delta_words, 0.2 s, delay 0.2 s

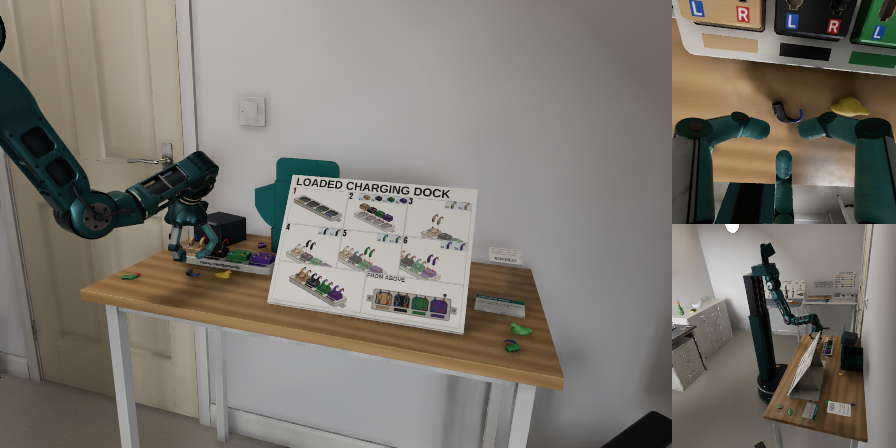R -356 403 1074, 1 100 -6, 75 -5 -66, 34, tips 0 -25 136, 22 13 137, -22 13 136. Base. Camera 446, 1 27 96, 100 -3 0

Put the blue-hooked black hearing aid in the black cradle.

R left 4 down 4 near 4 tipaway 3 ccw 6 tipleft 1i500500500m500500500 B500500500
